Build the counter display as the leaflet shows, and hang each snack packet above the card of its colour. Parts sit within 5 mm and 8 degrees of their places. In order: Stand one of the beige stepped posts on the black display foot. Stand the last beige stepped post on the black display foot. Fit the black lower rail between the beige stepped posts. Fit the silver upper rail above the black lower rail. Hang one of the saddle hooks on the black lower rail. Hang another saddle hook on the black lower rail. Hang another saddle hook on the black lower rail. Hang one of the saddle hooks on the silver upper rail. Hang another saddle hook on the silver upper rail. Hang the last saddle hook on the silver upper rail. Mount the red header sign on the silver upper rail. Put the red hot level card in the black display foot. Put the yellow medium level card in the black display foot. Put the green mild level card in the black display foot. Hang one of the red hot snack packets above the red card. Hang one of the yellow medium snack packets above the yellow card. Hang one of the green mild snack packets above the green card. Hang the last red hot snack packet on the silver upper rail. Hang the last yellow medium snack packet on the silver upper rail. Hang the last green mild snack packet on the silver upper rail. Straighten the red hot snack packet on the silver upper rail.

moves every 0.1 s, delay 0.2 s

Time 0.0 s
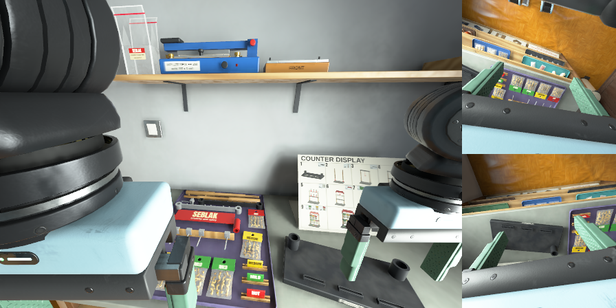C520 R555562290500600500400500501110e616500244 L473548268500600501400500500110e398509273 E500520

hold
R500497500e498494497 L500497499e503506507
R500489499501500500500e494482492 L500490499e507512517
R500480499e492471488 L500481499501500500500e511511520
R500474499501500500500e491466487 L500475498e514506517
R500472499501500500500e492467488 L500473498501500500500e514502512
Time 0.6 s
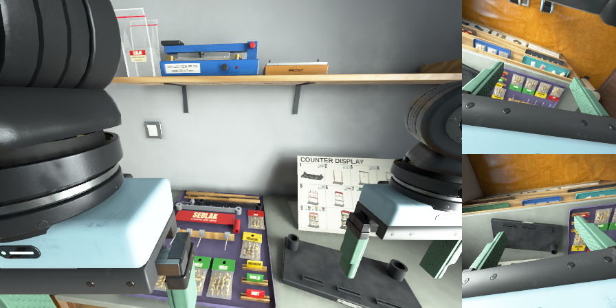C520 R555561290500600501400500501110e615499243 L473547269500600501400500500110e400514278 E500520

R500474499e493470490 L500476499e511497507
R500479499e493473493 L501480499e508494502
R500482500500500500500e494474494 L500482499e507494500
R500481500e493474494 L500481500e506493497
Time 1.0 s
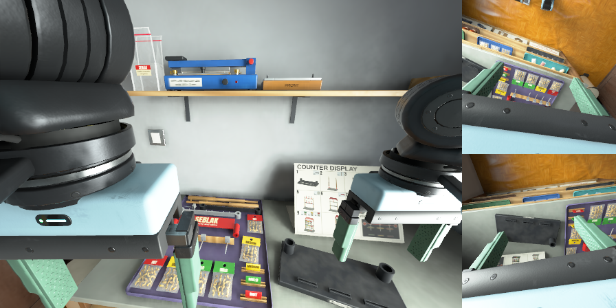C520 R555560295500600502400500500110e612495243 L473546274500600503400500500110e405524288 E500520

R501484501e492475495 L500484501e501489492
R500491502499500500500e491478499 L500490503499500500500e496489488
R500500503498500500500e493488504 L500499504498500500500e496496491
R500504503
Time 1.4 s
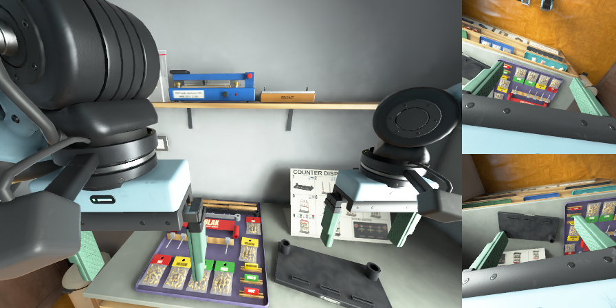C520 R555563305500600502400500500110e608495250 L473549283500600503400500500110e407532296 E500520

L500503502
hold
hold
R502500497499502502500 L493499501499497499496e489495494
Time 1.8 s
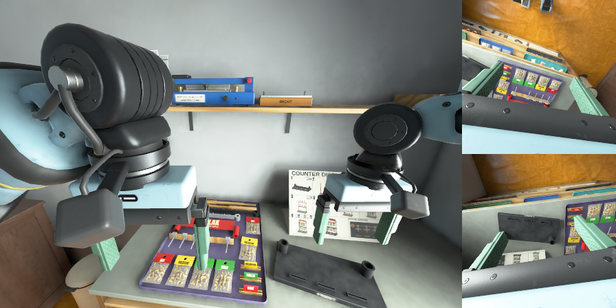C520 R555567309500600500400500501110e607495254 L473553288500600500400500500110e406535297 E500520

R504503496497504504500e515512501 L486501505498494498492e476494488
R507506495495506507500e524521502 L479507511497491496500e465497481
R509508494494509510500e528526499 L475511515497487494496e457500475
R510508492493510512500e528526495 L472516517496485492500e455504472
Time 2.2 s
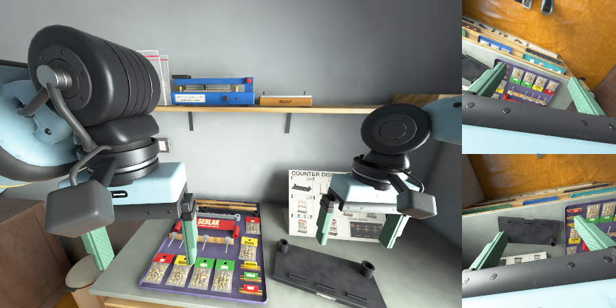C520 R556567308497600498400497504110e610497255 L470553289501600499400501496102e401533295 E500520

R510507492494511513497 L472517517495484491496e459512473
R510505493494511513500 L473517515495484491500e464518475
R510505493494511513500 L475520514496484491496
R510506493493511512500 L476523513496484491500
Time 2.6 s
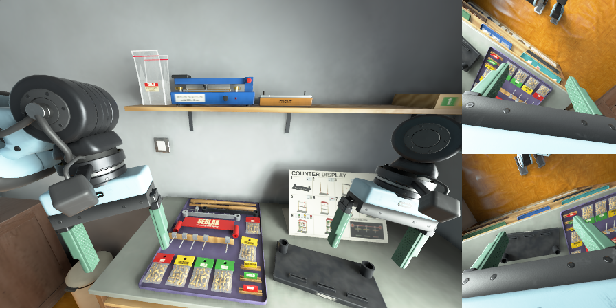C520 R560571305478597491404480519107e622508252 L459559295513599494404511474094e383536283 E500520

R510505493493511512500 L476522512497484491495
R509505494493511512500 L475524511497484491500
R509505494493511513500 L474527510498483492496
R509504494493511513500 L473530509498483492500
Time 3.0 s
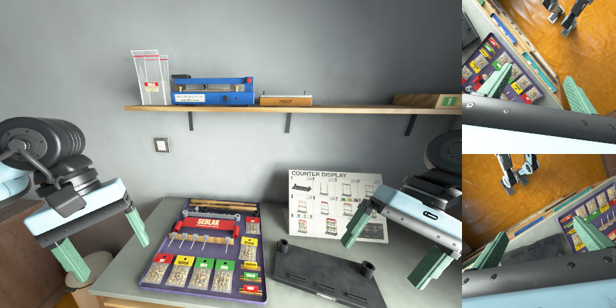C520 R565573301455589486416464540107e631519246 L447570302531595493418523448085e369546272 E500520

R509504494493510512497 L472533507498483492496
R508503495492510512500 L471535504498483492500
R508503495492510512500 L470538501499483492496
R508504496492510513500 L472540498499484492500
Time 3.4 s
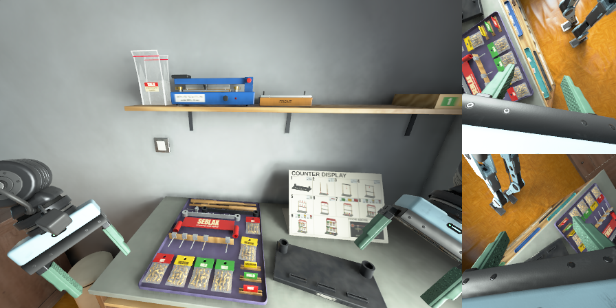C520 R568575299439578486429455555105e639532239 L436582305543590499435530430077e359554256 E500520

R508503497493510513500 L474540495500484492496
R507503498492510513500 L478538493500483492500
R507503498492510513500 L481536492500483491496
R507503499492510513500 L483533492501484491500
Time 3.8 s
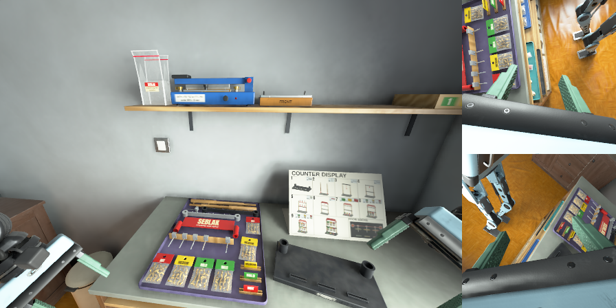C520 R572576297421561489451450572104e643546233 L423601305554583511462536415069e353558236 E500520

R507503501492510513497 L485530492501484491496
R508503502492509513500e499529488 L488527492501483491500
R508502502492509513500e498526487 L491525493501483492496e501498479
R508502503492510513500 L492522494501483492500
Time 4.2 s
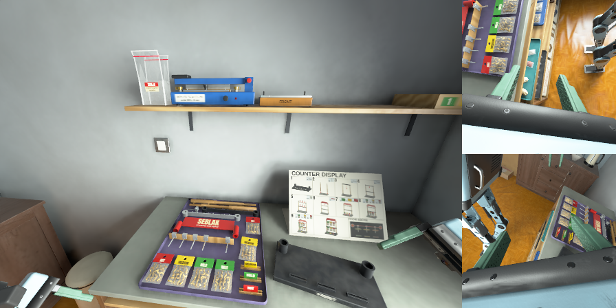C520 R575578297410543495473452584101e644562227 L416615302561575526490540409061e352555221 E500520

R508503504492510512500 L493521495501483492496
R508501505493510513500 L494521495500483493500
R508501505493509512500 L496519497500484493500
R505501503495505507500e496515493 L497512498500490496500
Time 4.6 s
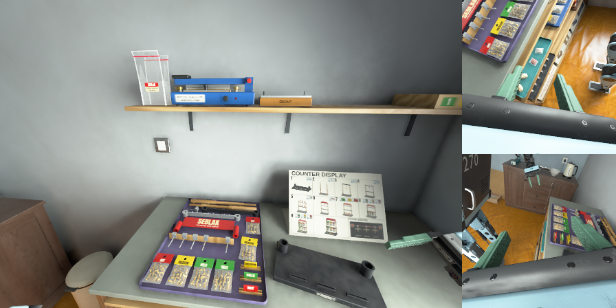C520 R579579299403524505495459591101e643574221 L413625299561566543519541411053e352554213 E500520

hold
hold
R499500501500500500500
hold
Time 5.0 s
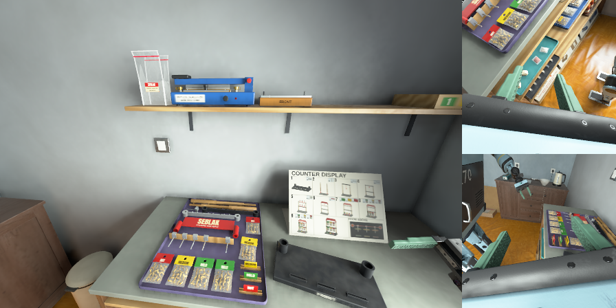C520 R581579300402516511504465593101e641580218 L412630299558563551532539414053e352554212 E500520

R500500500
R501499499 L500500499500499500497
R504494496499502502500e496512494 L499502497500497499500
R507489491497504505500e491524489 L497505496499495498497
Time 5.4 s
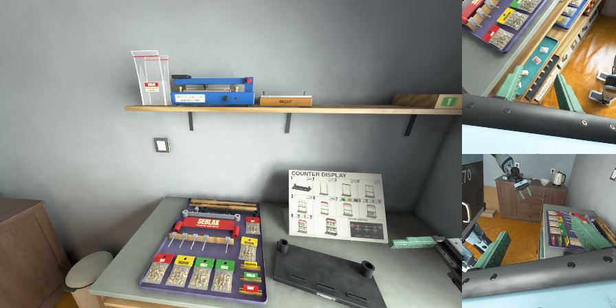C520 R581579300402516511504465593101e641580218 L412630299558564551532539414053e352554212 E500520

R509487486495506507500e489526481 L498512498499491496500
R509489483494508509500 L500519502499487494500
R506498485493509511500 L502520506498484494500
R503506490493509511500e481528475 L503516508498483494495
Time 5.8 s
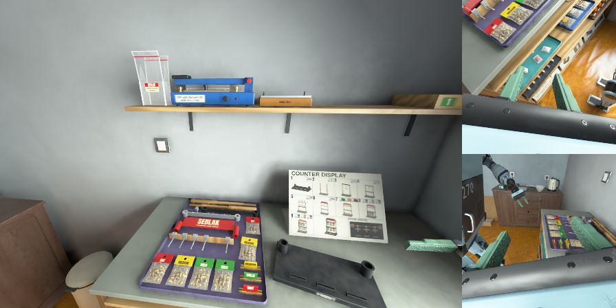C520 R584575296402509517514471595101e638588213 L411634298556562556543536417048e352554211 E500520

R500512501493508511500e481528487 L504512508498484495500
R498513511495506510500e484525499 L503508509498486497500
R500511518495505510500e486523507 L503507510497486498497
R503509527494506511500e485526517 L504506512496485498500
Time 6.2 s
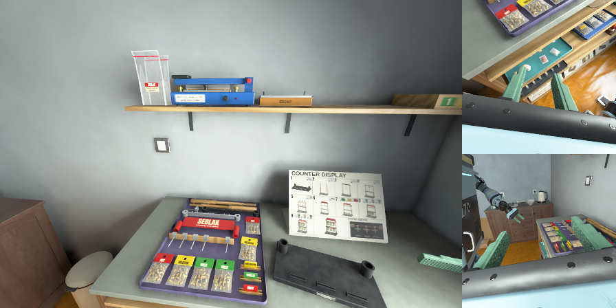C520 R585577293404496529529483594101e630600204 L413639301547559566563530428043e352557219 E500520

R505506532494506511500e486524523 L505504513495483497500
R505503527496504508500e492514519 L507502514494483497500
R504500518497503505500 L508500514493483497495
R502500509 L509498514492483497500
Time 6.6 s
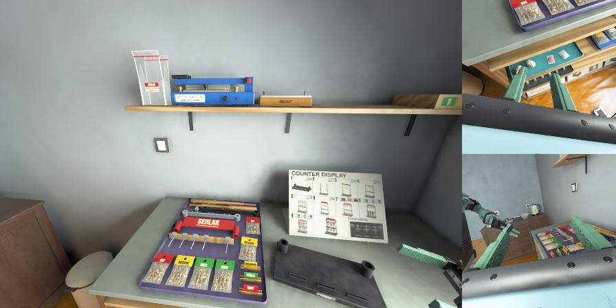C520 R586581305409482538539497592101e624610210 L415642307532562571581522445040e352561226 E500520

L509496513492483497497
L509494513492484496500
L509493513492484496500
L509492512492483497500
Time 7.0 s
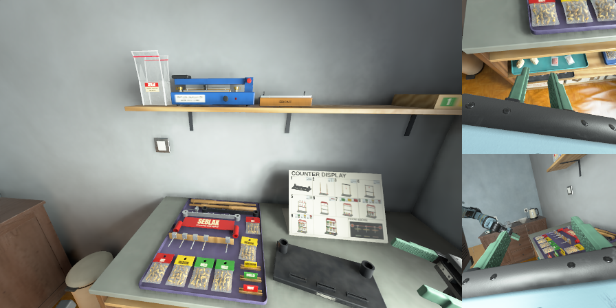C520 R587581309410480540540500592101e624611214 L418641312519569570592513463032e353567234 E500520

L509492511491483497495
L508491511492484497500
L506490511492484497500
L506490509492483497500
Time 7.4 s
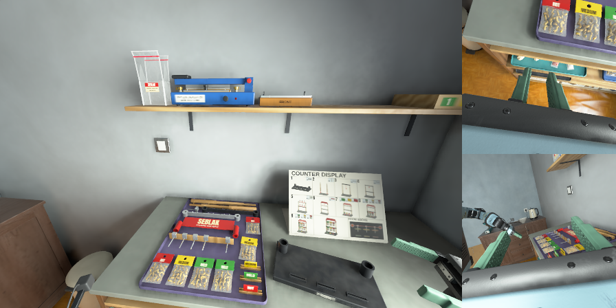C520 R587581309410481540540500591101e624611213 L422638318505578563599504488027e356572245 E500520

L506490508492483497496e512510523
L505490507492483497500e512508523
L505490506492483498500
L505490506492484498500
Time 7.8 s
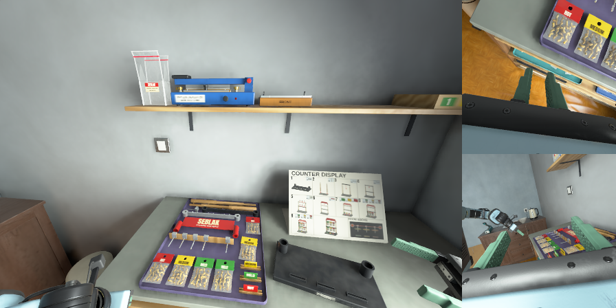C520 R587581309410481540540500591101e624611213 L425633322494585552599499513023e361576255 E500520

L506489505492484498500
L505490503492484498500
L505490502493486498500
L504493502495490499500
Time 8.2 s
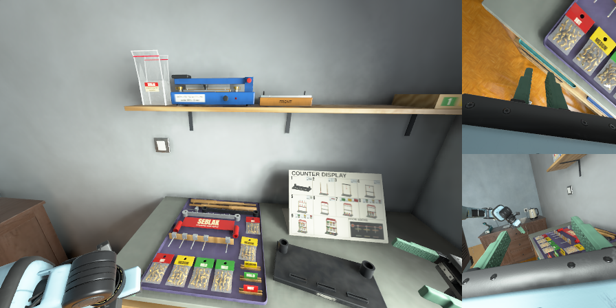C520 R587580308410481540540500591101e624611213 L427628324486591539593499538023e367577265 E500520

L502496501497494500500
L500499500499497500500
hold
L500500500
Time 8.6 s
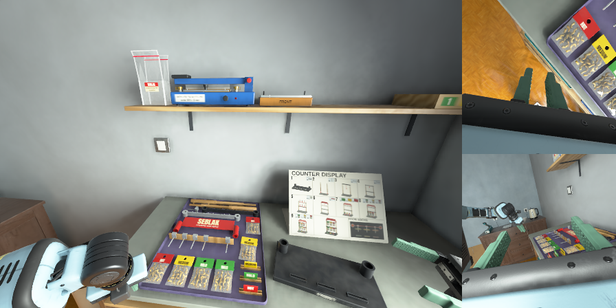C520 R587581308410481540540500591101e624611213 L428626324482594530587500550023e371577271 E500520

hold
E497504
E484523
E464551
E449573
E447576
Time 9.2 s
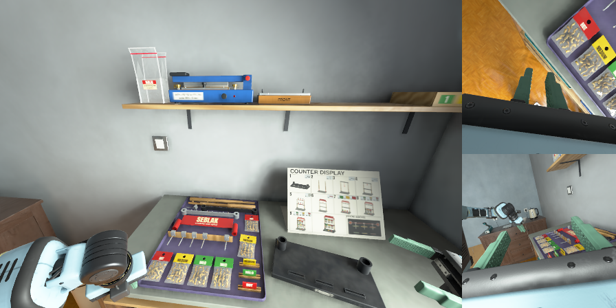C521 R586580309410481539540500592101e624611214 L428625324482594530586500551023e370577270 E500521

E462555
hold
hold
hold
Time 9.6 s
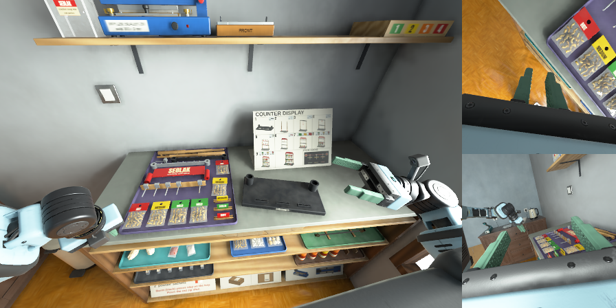C539 R566573328404481518519500598101e623604243 L408618307476594526573500568023e364570242 E487539

hold
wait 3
B501500496
B503499488
B506498478
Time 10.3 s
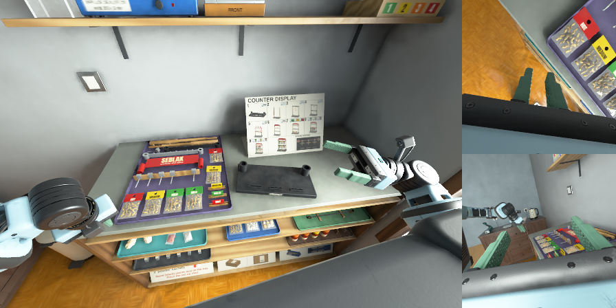C541 R563572330403481516516500599101e623603247 L406617305475594525571500570023e363569239 E486541

B509497468
B512497458
B514496449
B516495442
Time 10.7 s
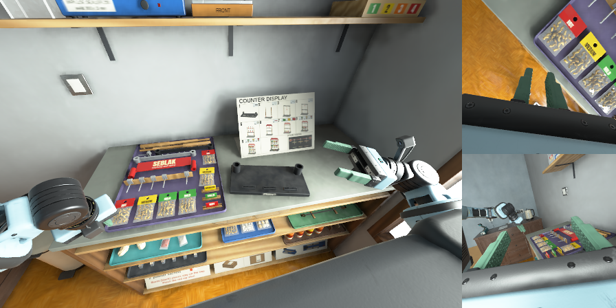C541 R563572330403481516516500599101e623603247 L406617305475594525571500570023e363569239 E486541

B518495436
L501500501 B519494430
B520494426
B521493423
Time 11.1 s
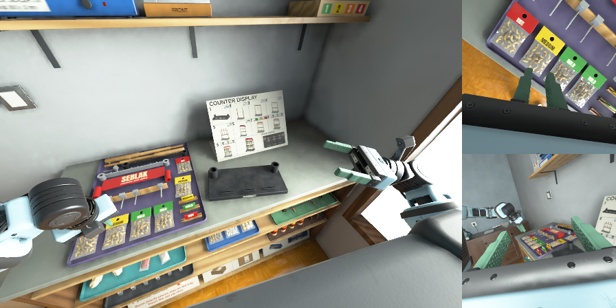C541 R563572330403481516516500599101e623603247 L406617305475594525571500570023e363569239 E486541

B522493421
B522493421
B521493422
B520493424
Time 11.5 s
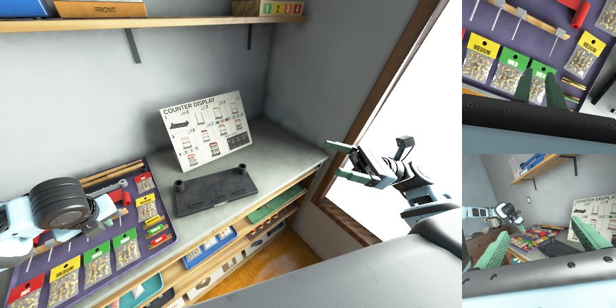C541 R563572330403481516516500599101e624603245 L406617305475594525571500570023e364569245 E486541

B520494428
B518495433
B517495439
B515495445
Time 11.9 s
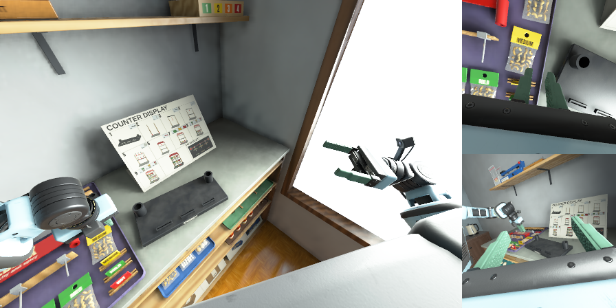C541 R563572330403481516516500599101e623603247 L406617305475594525571500570023e363569239 E486541

B513496453
B510497463
B508498472
B505499482
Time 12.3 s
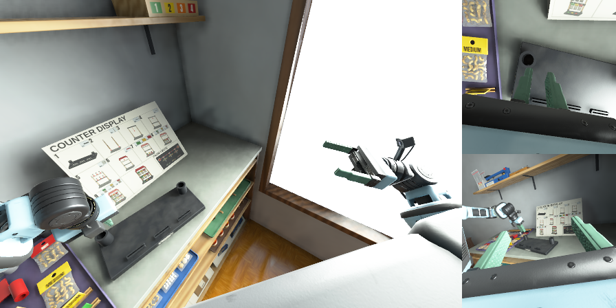C541 R563572330403481516516500599101e624603246 L406617305475594525571500570023e364569242 E486541

B502500492
R500500499
hold
hold
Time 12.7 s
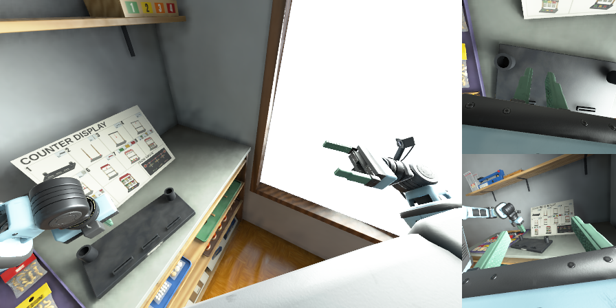C541 R563572330403481516516500599101e623603247 L406617305475594525571500570023e364569239 E486541

hold
hold
E512502
E537504
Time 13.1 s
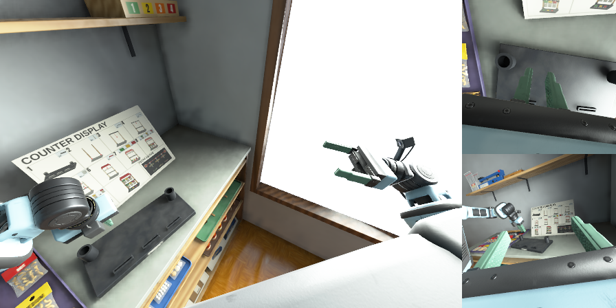C541 R563572330403481516516500599101e623603247 L406617305475594525571500570023e364569239 E486541

E570507
E602510
E627513
E641514
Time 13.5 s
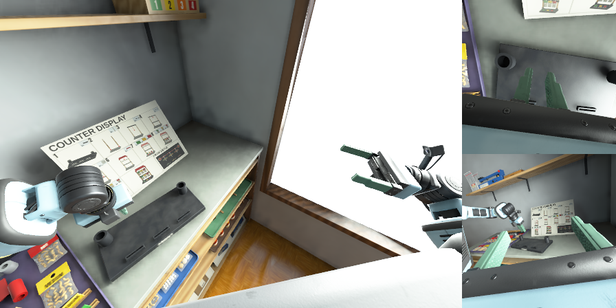C542 R576572321406481528529500596101e624603231 L417617317479594528580500561023e366569257 E493542

E643514
E632513
E610511
E577508
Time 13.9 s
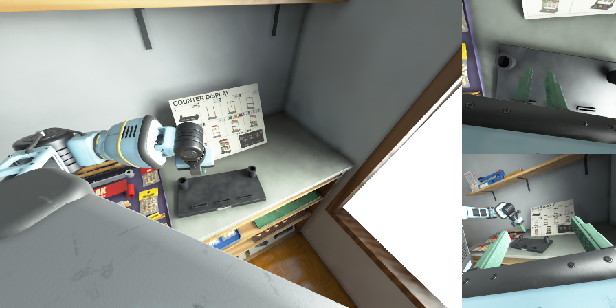C545 R614571264437481575576500564101e605601162 L479616347497594535600500507023e403567325 E526545

hold
hold
hold
hold
